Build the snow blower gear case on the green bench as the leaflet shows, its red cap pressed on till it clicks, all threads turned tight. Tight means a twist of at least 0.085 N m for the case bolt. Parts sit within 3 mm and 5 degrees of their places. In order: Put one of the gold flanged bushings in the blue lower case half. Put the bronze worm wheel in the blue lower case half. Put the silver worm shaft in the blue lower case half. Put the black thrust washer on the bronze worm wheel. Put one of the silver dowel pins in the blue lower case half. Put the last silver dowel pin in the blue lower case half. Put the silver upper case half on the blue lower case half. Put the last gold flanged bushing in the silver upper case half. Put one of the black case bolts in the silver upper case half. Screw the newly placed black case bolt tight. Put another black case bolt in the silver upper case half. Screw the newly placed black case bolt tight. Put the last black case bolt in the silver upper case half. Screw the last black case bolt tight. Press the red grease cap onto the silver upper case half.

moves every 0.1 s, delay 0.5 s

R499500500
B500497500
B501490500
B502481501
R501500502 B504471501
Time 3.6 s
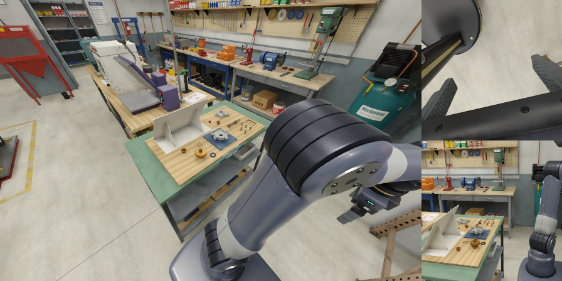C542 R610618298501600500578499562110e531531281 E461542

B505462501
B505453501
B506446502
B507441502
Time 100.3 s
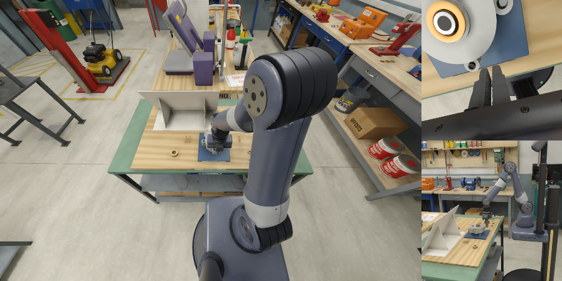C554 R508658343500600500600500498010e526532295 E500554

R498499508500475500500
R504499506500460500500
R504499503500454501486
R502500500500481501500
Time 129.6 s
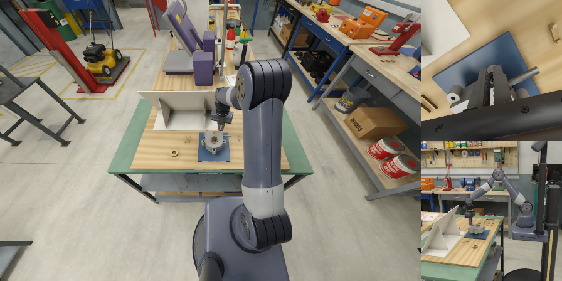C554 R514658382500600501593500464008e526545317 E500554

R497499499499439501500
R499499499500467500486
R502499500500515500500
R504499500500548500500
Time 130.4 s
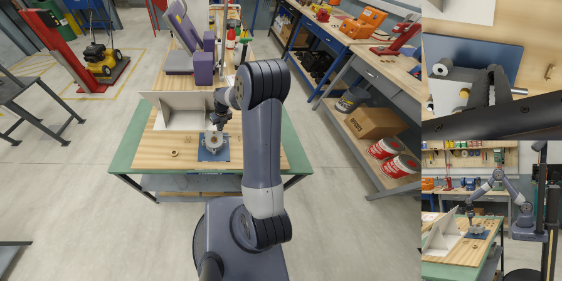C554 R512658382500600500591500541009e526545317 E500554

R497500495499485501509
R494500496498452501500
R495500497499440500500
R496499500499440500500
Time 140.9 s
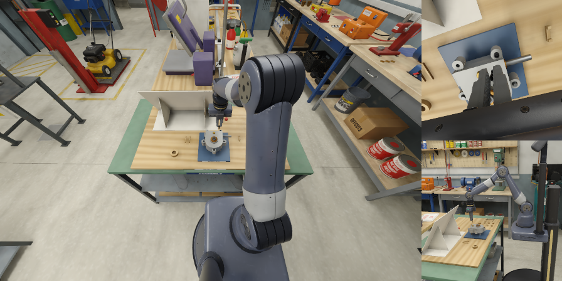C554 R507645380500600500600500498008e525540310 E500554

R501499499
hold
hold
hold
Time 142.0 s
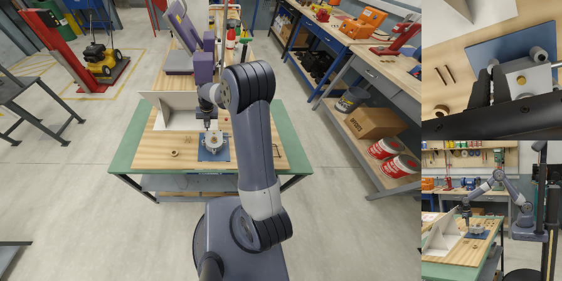C554 R494652382499600500600501498008e518545316 E500554

R501505499
R500506499
R500506499
R501506499
R501505499
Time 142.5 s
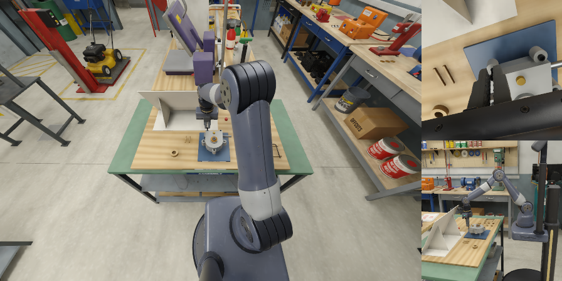C554 R494653382499600500600501498008e518546316 E500554

R501503499
hold
hold
R501502500500500500510
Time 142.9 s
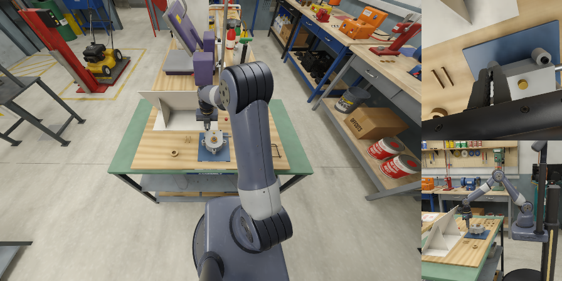C554 R494656382499600500600501498008e517547317 E500554

R501502500500500500506
R501502499
hold
R501499502
R501501509
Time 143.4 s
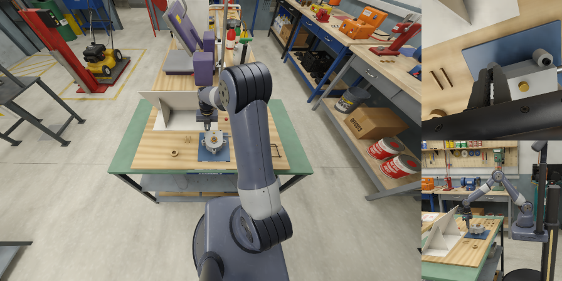C554 R494657382499600500600501498008e517547318 E500554

R498501511500500499486
R493500507
R492500503
hold
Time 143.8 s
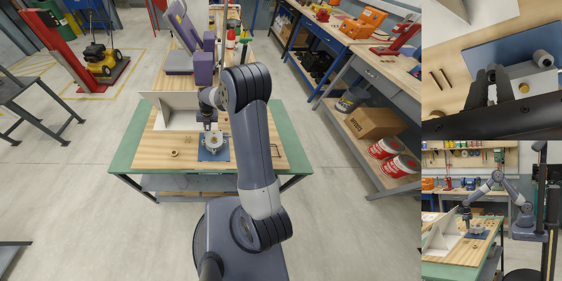C554 R494658382500600500600500498014e517547318 E500554

hold
hold
R501498496
R501498493
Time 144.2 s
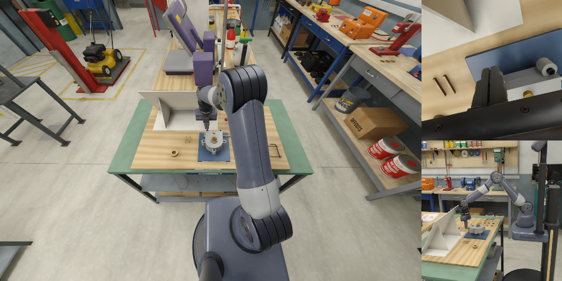C554 R493658386500600500600500498000e516550320 E500554

R501499491
R503500491
R511499494
R520499496
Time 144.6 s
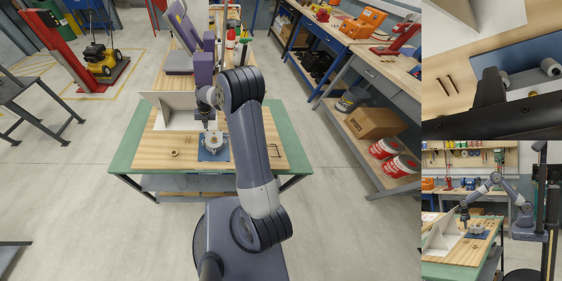C554 R492658386500600500600500498000e515550321 E500554

R518499499
R507499501499500500500
R492499503
R482499501
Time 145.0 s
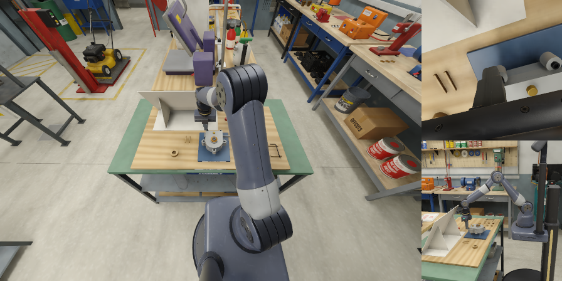C554 R492658383500600501600500498000e516549319 E500554

R486499496
R497500493
R511500494
R520500495
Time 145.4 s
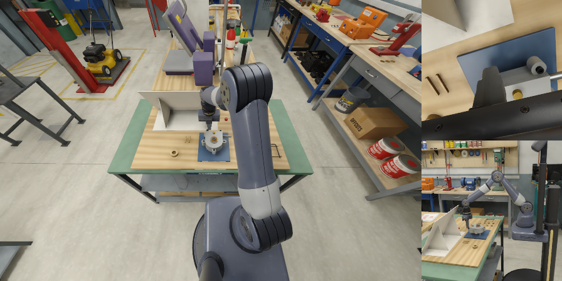C554 R496658384500600500600500498000e518548319 E500554

R519500499
R508499501
R492499503
R482499501
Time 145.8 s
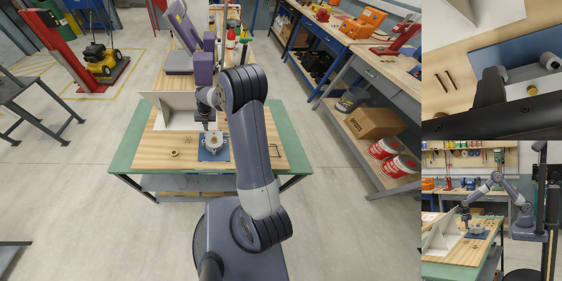C554 R492658383500600501600500498000e516549319 E500554

R487499496
R498499493
R511499494
R520500496
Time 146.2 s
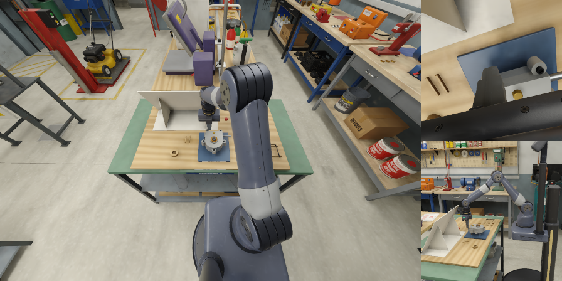C554 R496658384500600500600500498000e518548319 E500554

R519500498
R507499501
R492498503
R482499501
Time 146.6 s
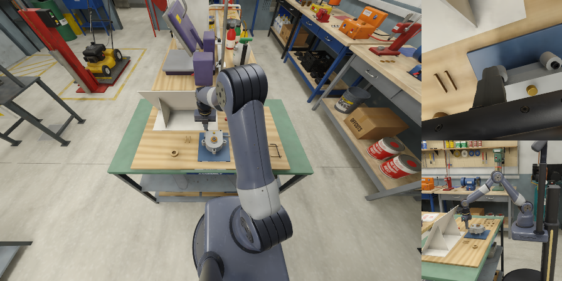C554 R492658383500600501600500498000e516548319 E500554

R486500496
R497500493
R512499494
R521499496
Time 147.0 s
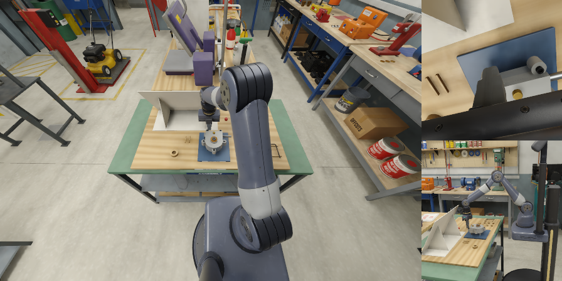C554 R496658384500600500600500498000e518548319 E500554

R519499499
R507499501
R492498503
R482499501
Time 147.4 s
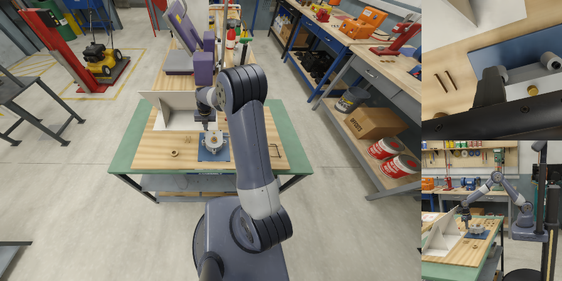C554 R492658383500600501600500498000e516549319 E500554

R486499496
R498500493
R512499494
R521500496
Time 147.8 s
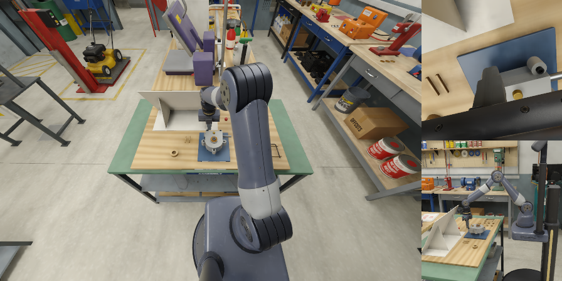C554 R496658384500600500600500498000e518548319 E500554

R518499498
R507499501
R492499503
R483499501
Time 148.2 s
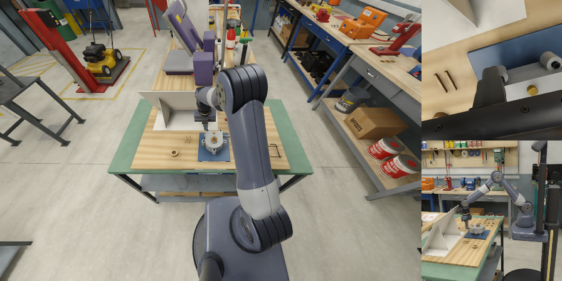C554 R492658383500600501600500498000e516549319 E500554

R487499496
R497499493
R511499494
R520499495
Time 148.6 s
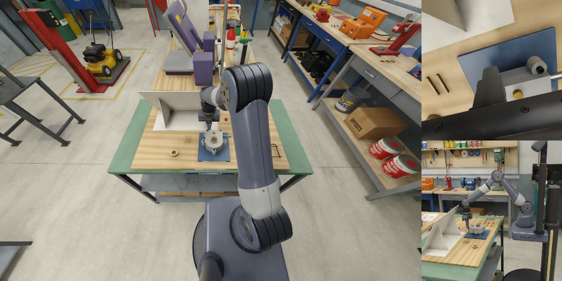C554 R496658384500600500600500498000e518548319 E500554

R519499499
R508499501
R492499503
R482499501
